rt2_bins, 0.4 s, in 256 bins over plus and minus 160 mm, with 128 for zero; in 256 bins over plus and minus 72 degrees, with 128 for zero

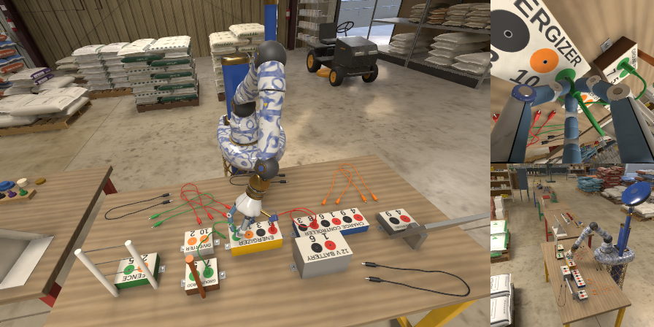R 528 -105 86, 18 -45 -87, 35 -80 49, 9, tips 0 -12 144, 12 5 145, -12 5 145. Base. Camera 997 -111 714, -80 9 -60, 15 99 -6

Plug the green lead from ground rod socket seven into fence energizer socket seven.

0 128 128 129 130 128 128 233 128 126 128 140 131 134 116 132 134 128 128 128
